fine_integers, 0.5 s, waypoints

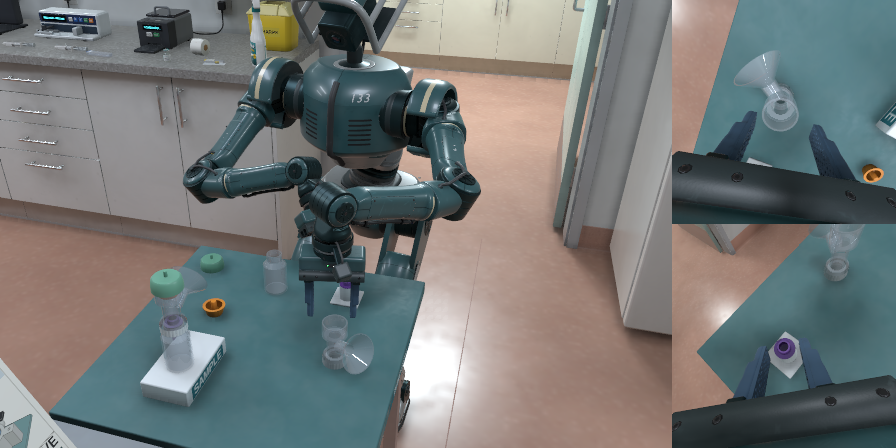R 408 156 86, 35 60 -72, 87 -50 0, 36. L 599 234 119, 1 -1 -100, 42 -91 1, 64. Base. Camera 1380 645 796, -77 -40 -50, -46 89 0
40766,15558,8608,-22558,-13056,-9222,3579,59859,23446,11901,30578,6725,136,6409,0,0,0

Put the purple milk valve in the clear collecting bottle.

41500,17460,5931,-22562,-13051,-9219,3580,59993,24167,9208,30570,6698,136,6409,-20,-29,2
